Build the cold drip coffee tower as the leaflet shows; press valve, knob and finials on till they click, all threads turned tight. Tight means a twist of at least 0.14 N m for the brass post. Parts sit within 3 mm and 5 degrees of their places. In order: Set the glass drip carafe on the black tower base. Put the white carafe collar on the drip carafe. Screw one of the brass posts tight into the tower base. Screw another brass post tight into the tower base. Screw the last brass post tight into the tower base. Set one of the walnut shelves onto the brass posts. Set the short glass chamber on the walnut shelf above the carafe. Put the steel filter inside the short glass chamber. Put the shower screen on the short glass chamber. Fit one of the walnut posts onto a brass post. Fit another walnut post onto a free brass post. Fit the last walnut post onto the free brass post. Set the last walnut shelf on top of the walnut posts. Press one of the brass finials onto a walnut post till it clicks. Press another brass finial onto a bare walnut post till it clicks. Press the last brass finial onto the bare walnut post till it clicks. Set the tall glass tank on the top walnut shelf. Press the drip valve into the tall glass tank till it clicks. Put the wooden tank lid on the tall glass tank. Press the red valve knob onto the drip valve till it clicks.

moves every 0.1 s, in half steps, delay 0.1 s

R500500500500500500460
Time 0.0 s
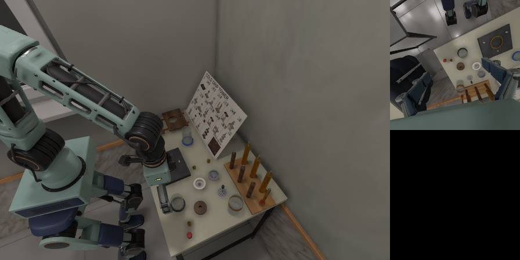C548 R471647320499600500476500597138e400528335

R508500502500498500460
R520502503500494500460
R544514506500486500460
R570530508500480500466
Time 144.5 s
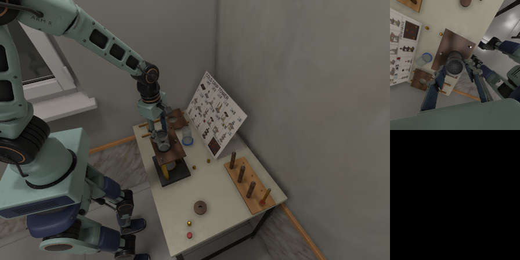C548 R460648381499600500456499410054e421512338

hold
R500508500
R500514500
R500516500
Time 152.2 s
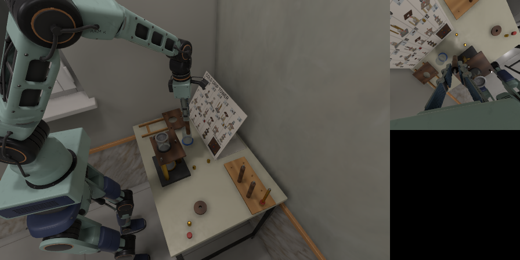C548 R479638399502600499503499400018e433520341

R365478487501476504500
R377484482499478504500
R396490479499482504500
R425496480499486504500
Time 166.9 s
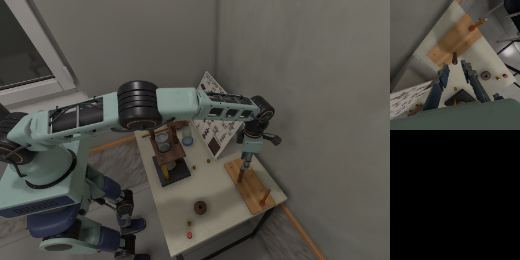C548 R546670359499600500489500401038e469569332

R502538501
R499552502
R500554500
R500548500
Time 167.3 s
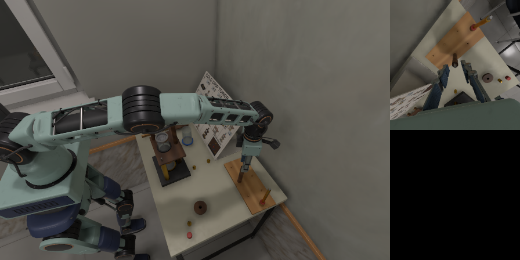C548 R546677359499600500489500401038e470573332

R500538500
R500520500
hold
hold
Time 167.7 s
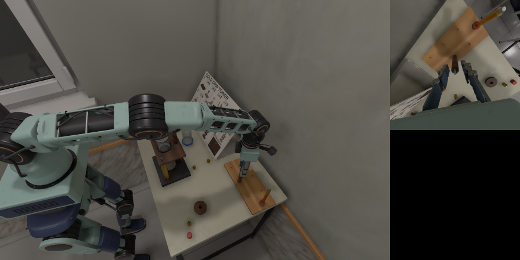C548 R546685359499600500489500401038e471579333

R500498500500500500462
hold
hold
hold
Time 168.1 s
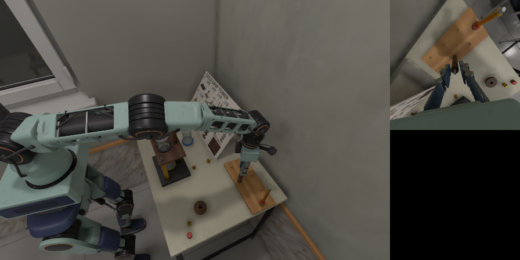C548 R546685359499600500489500401020e471579333

hold
hold
R500498500
R500482500
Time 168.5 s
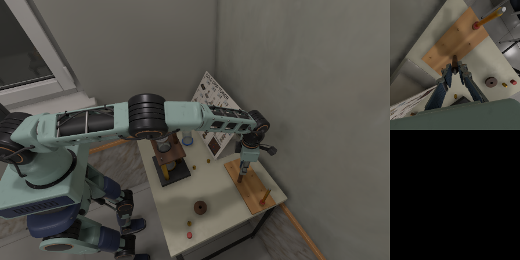C548 R546685359499600500489500401018e471578333

R500462500
R494436500500498500500
R484418500500494500500
R463408500500492500500
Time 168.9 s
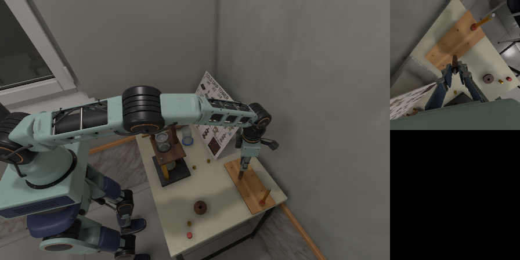C548 R545672359500600500492500400018e468568331

R441408503499490502500
R420412504499488502500
R404422503501488502500
R394434503501488502500
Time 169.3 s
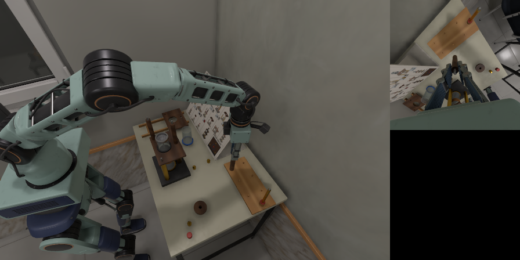C548 R528653360501600500500500400018e457544325

R387442505499488504500
R381450506499488504500
R379458505499488504500
R375464504501486504500
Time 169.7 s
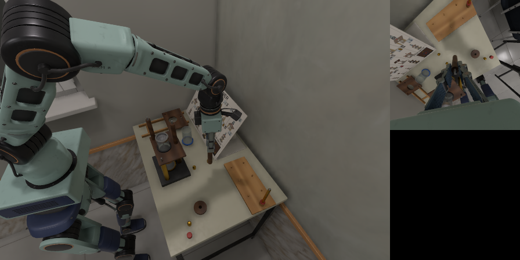C548 R503642361501600499509499400018e439524323

R376470506501488504500
R376474506499488504500
R377478505499488502500
R389484504499490502500
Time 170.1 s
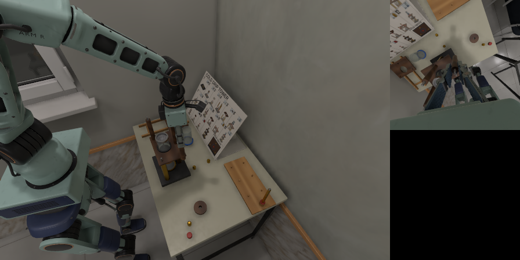C548 R476636362501600499518499402018e418511324

R408490504501490504500
R434496505501492504500
R458500503
R479502503
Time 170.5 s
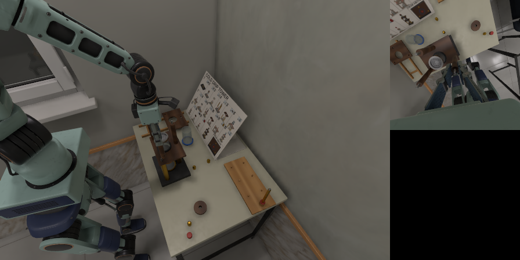C548 R461635363500600499523499403018e407507327

hold
hold
R502498501500498500500
hold
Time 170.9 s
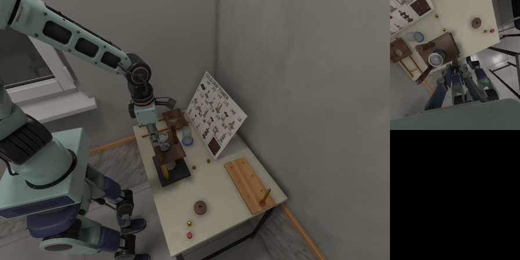C548 R459635363499600500524500403018e405506328

R500500500
hold
R500506500
R500512500
R502516501
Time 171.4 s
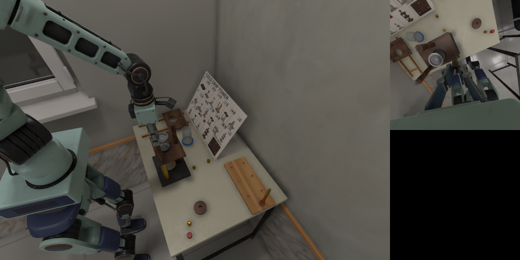C548 R459635363499600499524500403018e405506328

R502518501
R500518500
R500518500
R500516500
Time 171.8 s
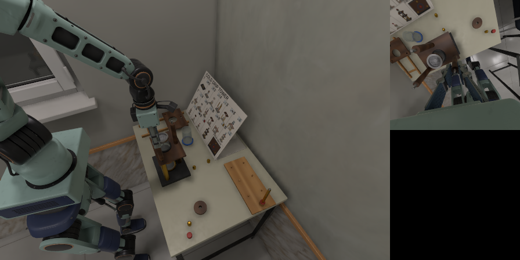C548 R459640363499600499524500403018e410508327

R500514500
R500510500
hold
hold
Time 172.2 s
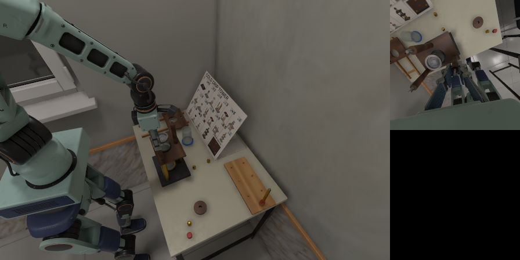C548 R459642363499600499524500403018e412508326

R500502500500500500517
hold
hold
hold
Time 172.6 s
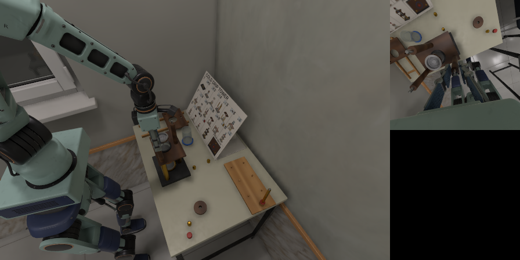C548 R459642363499600500524500403036e412508326

R500490500
R500476500
R500460500
R500444500
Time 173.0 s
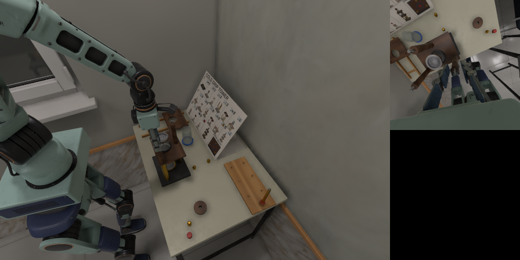C548 R460640363499600500524500403036e410508327

R500444500
R500456500500500500500
R500472500
hold
